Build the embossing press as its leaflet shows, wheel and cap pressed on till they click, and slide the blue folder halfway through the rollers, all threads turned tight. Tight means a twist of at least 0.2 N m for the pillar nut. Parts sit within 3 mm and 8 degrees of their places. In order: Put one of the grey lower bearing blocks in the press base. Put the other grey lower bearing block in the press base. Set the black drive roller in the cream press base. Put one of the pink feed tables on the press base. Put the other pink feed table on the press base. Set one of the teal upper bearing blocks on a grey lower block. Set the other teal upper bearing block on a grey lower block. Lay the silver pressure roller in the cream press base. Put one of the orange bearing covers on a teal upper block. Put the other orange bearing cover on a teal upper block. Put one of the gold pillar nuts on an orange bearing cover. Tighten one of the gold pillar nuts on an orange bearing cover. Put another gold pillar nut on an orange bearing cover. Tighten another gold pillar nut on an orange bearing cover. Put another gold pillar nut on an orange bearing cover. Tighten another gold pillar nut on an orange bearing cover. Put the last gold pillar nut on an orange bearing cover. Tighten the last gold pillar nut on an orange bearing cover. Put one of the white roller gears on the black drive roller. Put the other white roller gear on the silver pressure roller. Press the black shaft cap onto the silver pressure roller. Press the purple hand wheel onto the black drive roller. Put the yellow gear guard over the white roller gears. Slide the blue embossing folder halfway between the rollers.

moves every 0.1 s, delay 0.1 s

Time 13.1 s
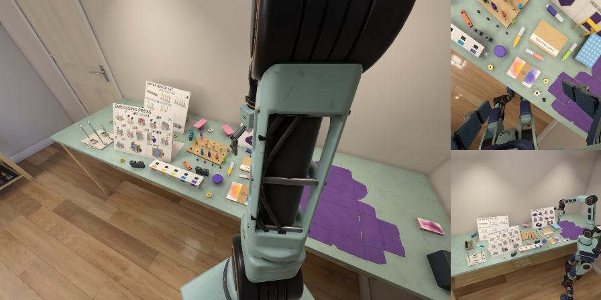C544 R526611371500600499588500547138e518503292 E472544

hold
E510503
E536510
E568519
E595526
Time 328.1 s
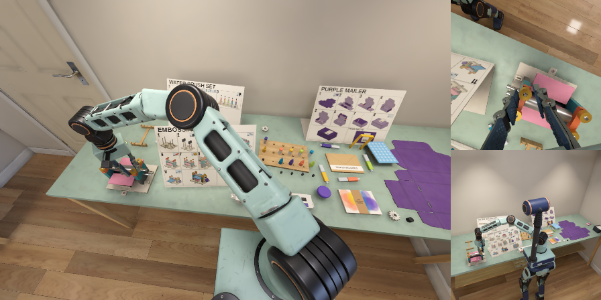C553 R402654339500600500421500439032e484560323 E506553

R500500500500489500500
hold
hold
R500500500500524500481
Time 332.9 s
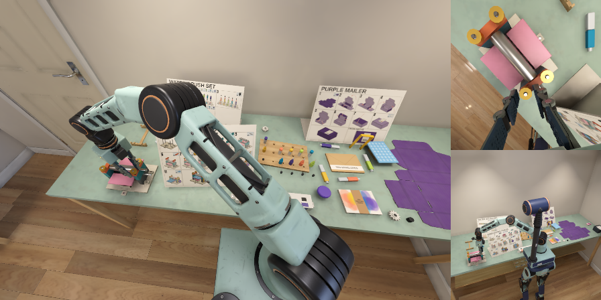C553 R402654340500600500542500591033e478550312 E506553

R500500500500441500500
R500500499500442500500e507508512
R500501499500443500500
R500501500500442500500
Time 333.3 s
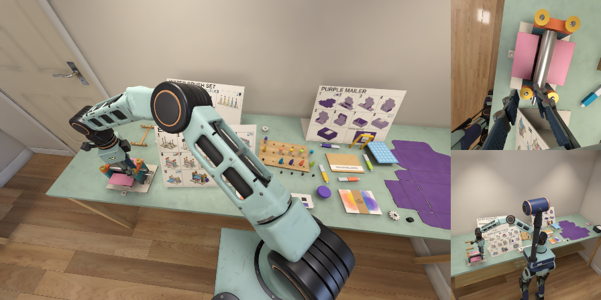C553 R402654339500600500447500584033e481554317 E506553

R500500500500441500500
R500500500500442500500
R500500500500442500500
R500501500500442500500
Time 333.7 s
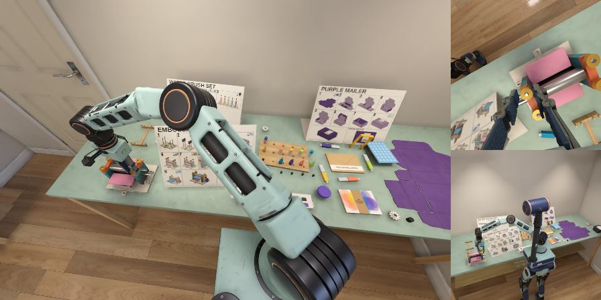C553 R402654339500600499401500512032e483557321 E506553

R500500500500442500500
R500500500500443500500e506510508
R500500500500446500500
R500500500500466500500
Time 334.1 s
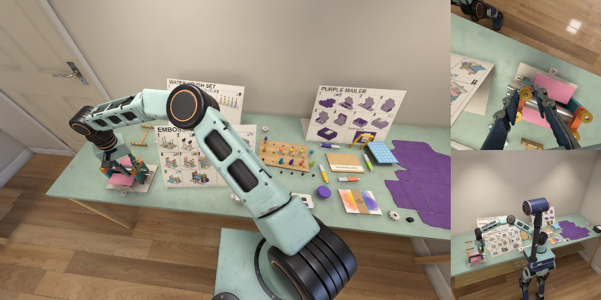C553 R402654339500600499420500440033e485560323 E506553

R500500499500488501500
hold
hold
R500500501500521500480
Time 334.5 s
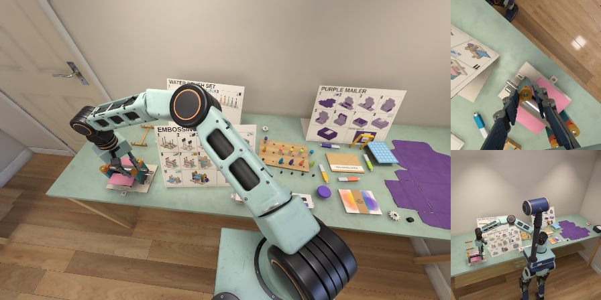C553 R402654339500600500434499425033e486561324 E506553

R500500501500542500500
R499500500500549500500
R500500500500549499500
R500500500500549500500e496496496
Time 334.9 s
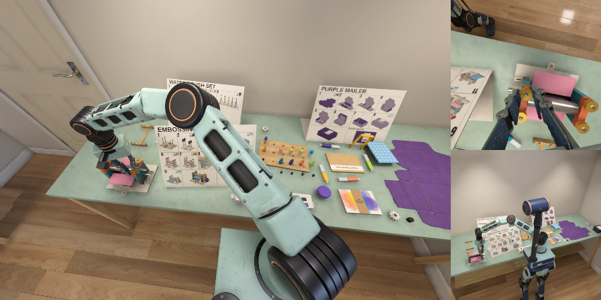C553 R402654339500600500403500474025e484559322 E506553

R500500500500549500500
R501500500500548500500
R501500500500549500500
R501499500500550499500
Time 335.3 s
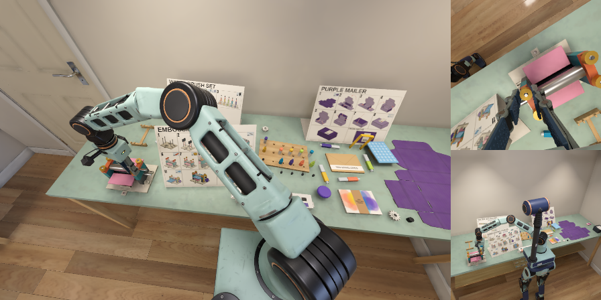C553 R402654339499600500411500546025e483556320 E506553

R501499500500550499500
R501499500500548500500
R502499500500547500500
R502499500500540499500
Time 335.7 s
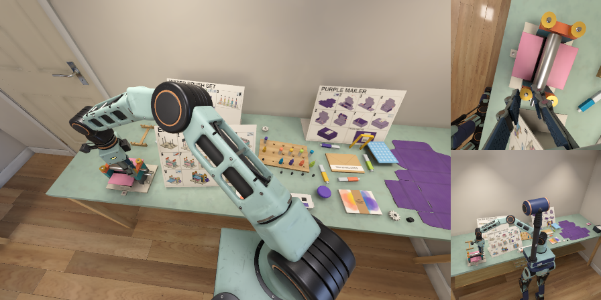C553 R401654339499600500474500597025e481552316 E506553

R502499500499532499500
R502499500499527500500
R502499500500527500500
R502499499500527499500e498499498
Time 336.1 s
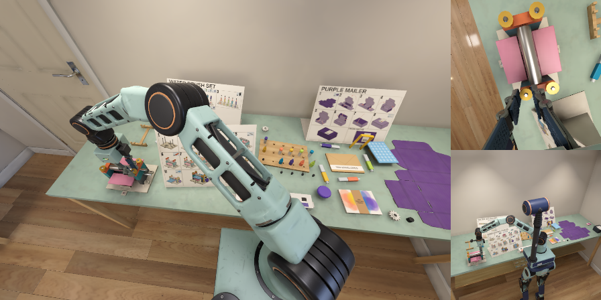C553 R401655339499600500514501599025e479551314 E506553

R502499499500527499500
R502499499500527499500
R502499499500527499500
R502499499500527500500
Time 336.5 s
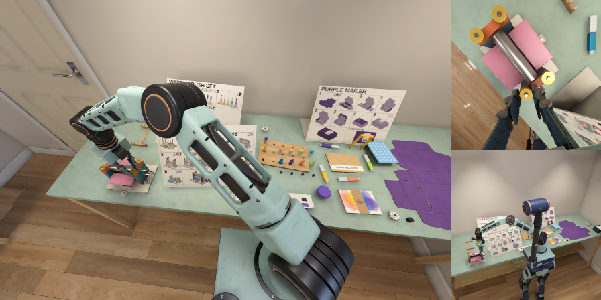C553 R402655340500600500553500585025e479551312 E506553

R502499499500527500500
R501499499499526499500
R501499499499526499500
R501499499500527500500
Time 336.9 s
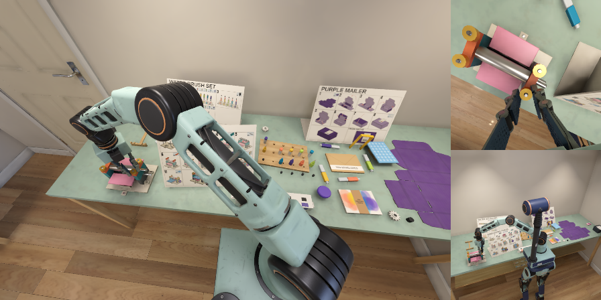C553 R402655340500600499583500556025e477550310 E506553

R501499499500527500500
R501499499500527500500
R501498499500527500500
R501498499500527500500
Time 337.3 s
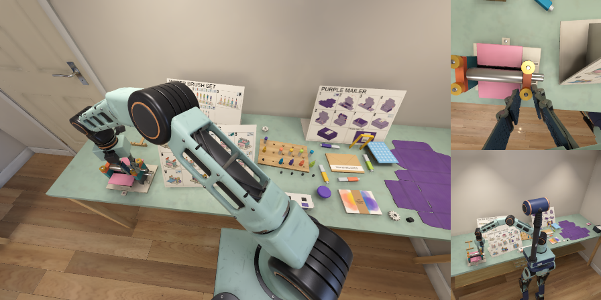C553 R402655339500600500599500513024e475548307 E506553

R501498499500527500500
R501498499500527500500
R501498499500526500500
R500498499500520500500
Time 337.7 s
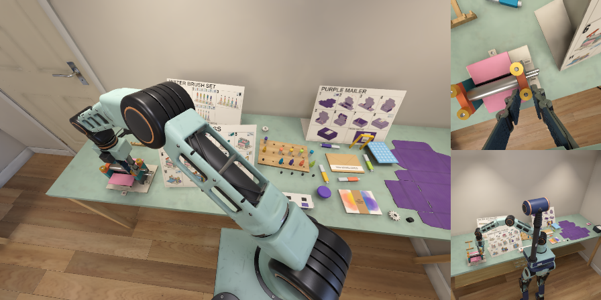C553 R402655339500600500597500478025e474548305 E506553

R500500500500495500500
hold
hold
hold
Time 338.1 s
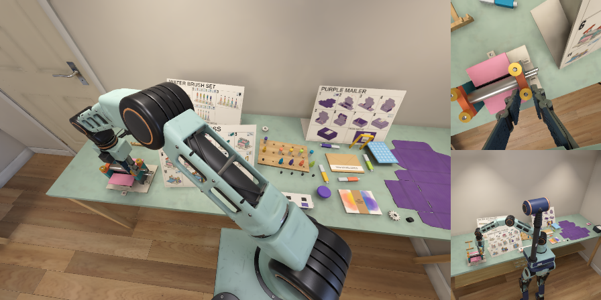C553 R402655340500600500597500477025e474548305 E506553

hold
R501500500500499500511
hold
R500499500500500500500
hold
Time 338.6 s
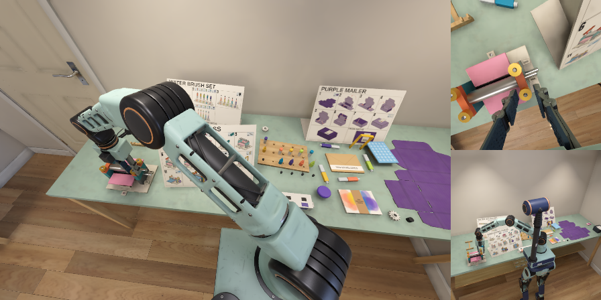C553 R402655340500600500597500478036e474548305 E506553

hold
hold
R503491499
R509482497
R525484492
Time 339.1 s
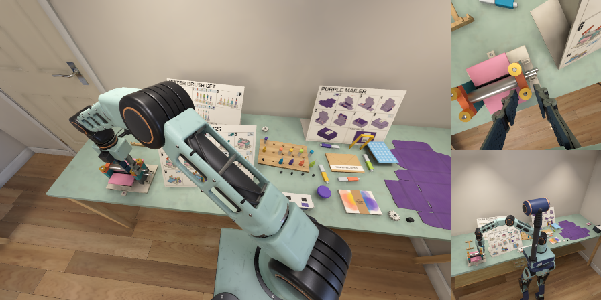C553 R403652339500600500597500478036e476544304 E506553

R542494487
R553503484
R558512482
R555528483
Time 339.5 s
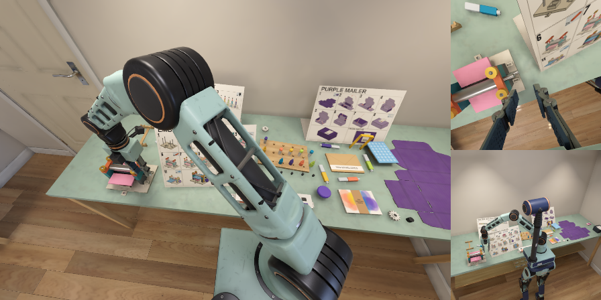C553 R418650334499600500598501478036e484531302 E506553

R547541486
R530549491
R515551496500500499500
R505541498
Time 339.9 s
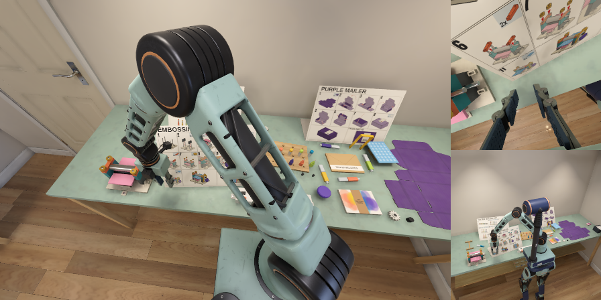C553 R438666329499600500597501478036e488529303 E506553

R502526500
R500512500
hold
hold
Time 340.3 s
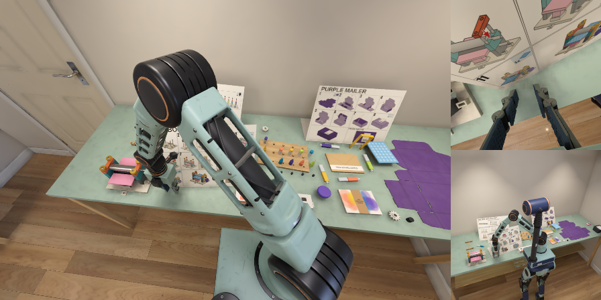C553 R439679328500600500598500478036e483536306 E506553

hold
R501500501
R501500504
R501500505
R500500505
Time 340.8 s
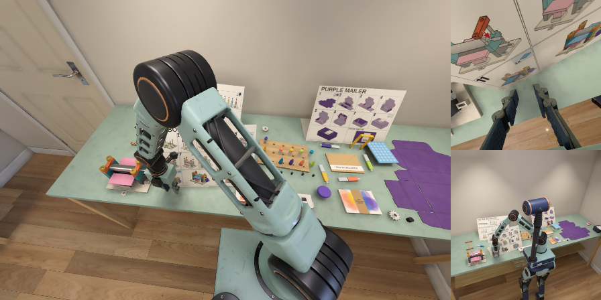C553 R439679329500600500598500478036e484536306 E506553

R500500504
R500500504
R500500504
R500500504
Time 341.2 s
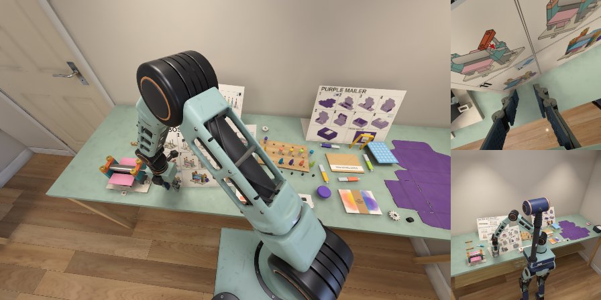C553 R439679331500600500598500478036e484537307 E506553

R501500504
R501500504
R500500503
R500501503
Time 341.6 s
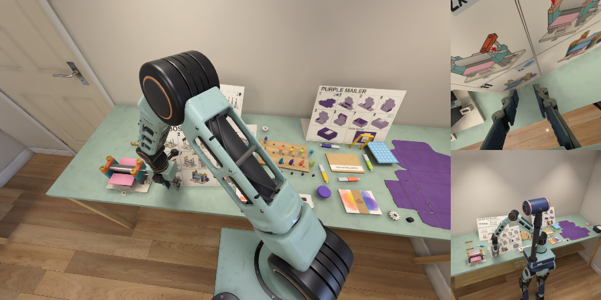C553 R440679332500600500598500478036e484537308 E506553

R500501504
R501500505
R501500506
R500500506
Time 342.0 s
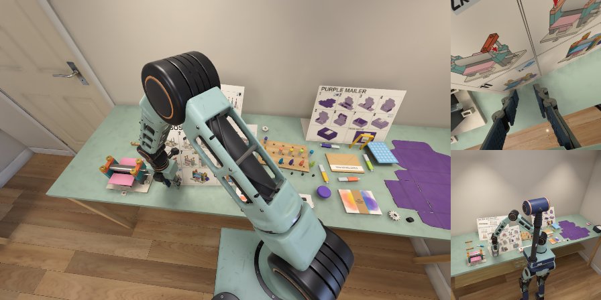C553 R440679334500600500598500478036e485538309 E506553

R500500498
R500500495
hold
hold
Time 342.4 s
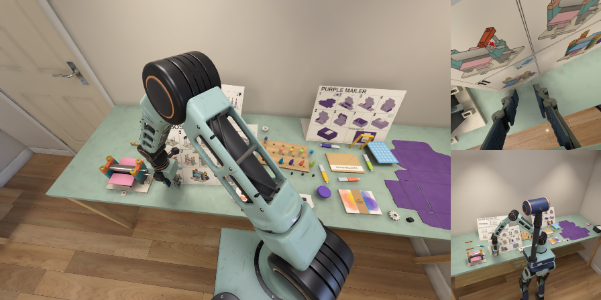C553 R440679334500600500598500478036e485538309 E506553

hold
hold
R500500501
R500501503
R500501505
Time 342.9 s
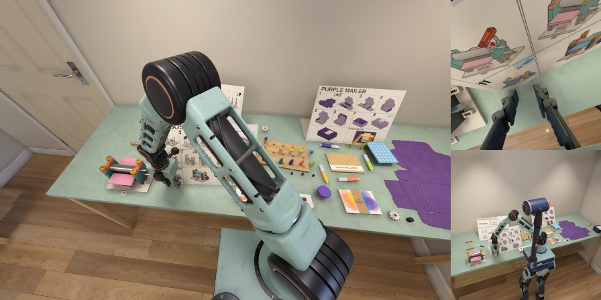C553 R440679335500600500598500478036e485538309 E506553

R500501506
R500500506
R500500506
R501500506
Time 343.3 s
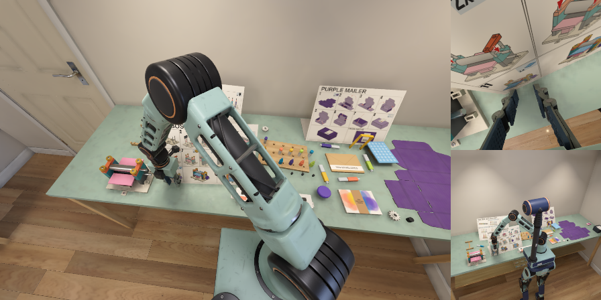C553 R440679337500600500598500478036e485539310 E506553

R501500506
R500500506
R500500505
R501500505
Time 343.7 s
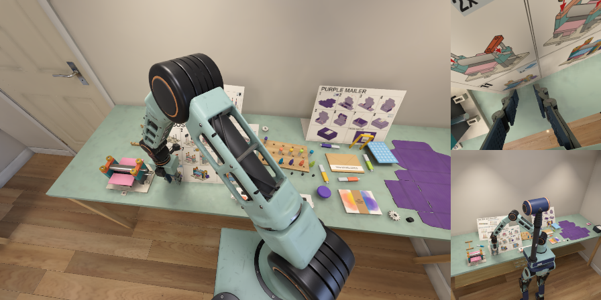C553 R440679340500600500598500478036e486539311 E506553

R501500506
R501501507
R500501506
R501500505
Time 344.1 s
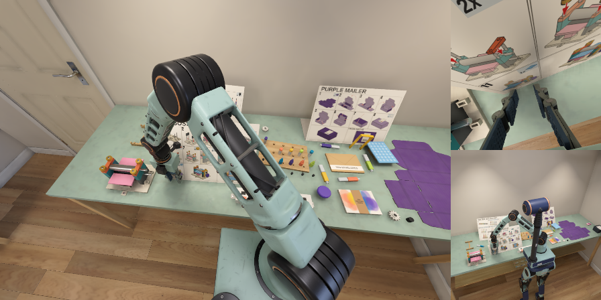C553 R440679342500600500598500478036e487540313 E506553

R501500505
R500500506
R500501506
R500501506
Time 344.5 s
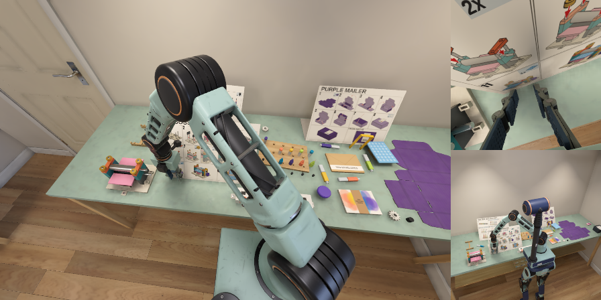C553 R440679345500600500598500478036e487541314 E506553

R501500506
R501500506
R501500506
R500500504
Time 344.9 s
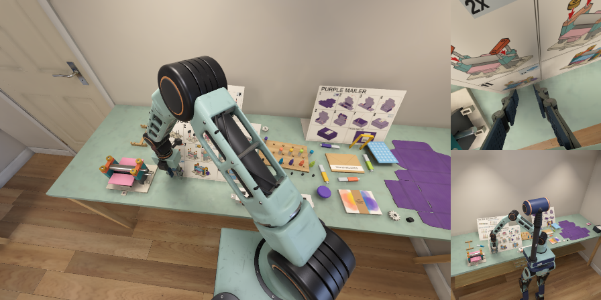C553 R441679347500600500598500478036e488542315 E506553

hold
R500500500
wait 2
R500493497
R499482492
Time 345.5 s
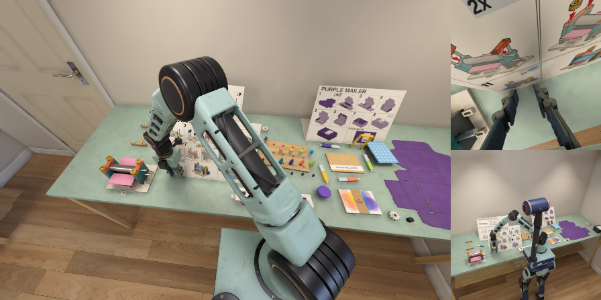C553 R441679348500600500598500478036e488542315 E506553

R498464491
R499448494
R500438498
R501433499
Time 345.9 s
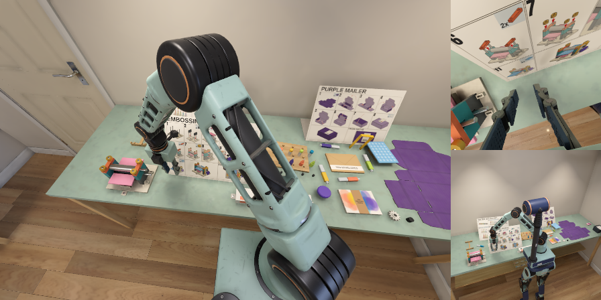C553 R440657345499600501598501478036e494528307 E506553

R501433499499501499500
R502432501500502500500
R506432504500504500500
R512433507500506501500
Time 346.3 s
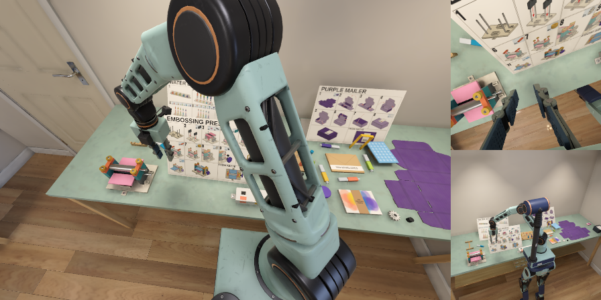C553 R441631345499600501597501476036e501518300 E506553

R520438512501510502500
R530444518503514503500
R541454525504520504500
R550468529504525506500
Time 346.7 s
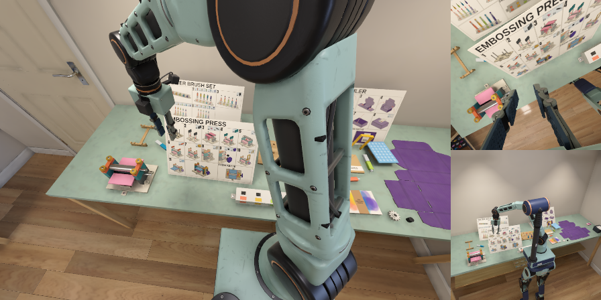C553 R452605351495600506591507459036e513508290 E506553

R556483533504527507500
R558493535504528508500
R559498535503529510500
R558500534503529510500
